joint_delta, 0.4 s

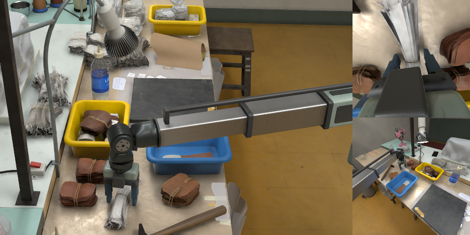R joints -60 89 224 237 0 -89 -66, 525 836 17, 0 0 -100, 80 60 0, 65. Camera -473 1673 1158, 57 -61 -55, -71 -70 3

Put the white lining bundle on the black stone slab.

R500500500500500500500447
